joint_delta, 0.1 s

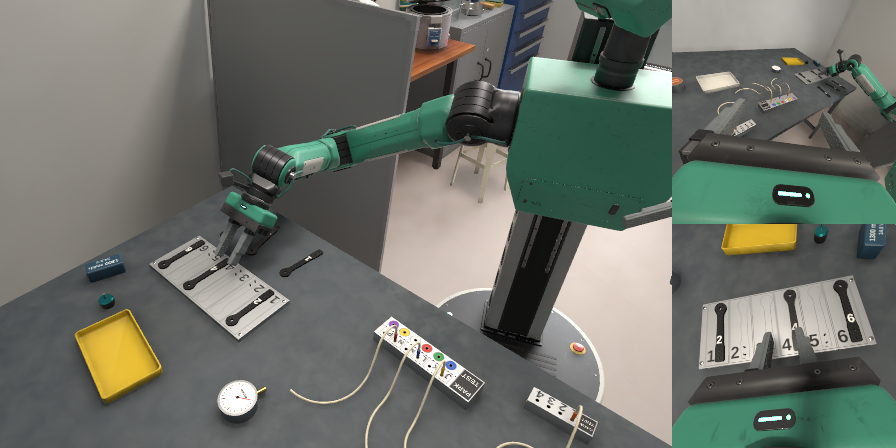R joints -23 57 42 114 -130 73 21, 480 -666 47, 65 -26 -72, -37 -93 0, 32. L joints 48 37 -25 140 -107 66 18, 450 56 262, 40 -87 -29, -90 -44 5, 110. Torso joints 532. Base. Camera 1104 -201 721, -74 -27 -62, -34 94 0

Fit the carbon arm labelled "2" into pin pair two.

R523529443540474515580500 L499500500500500499499500 B500500500
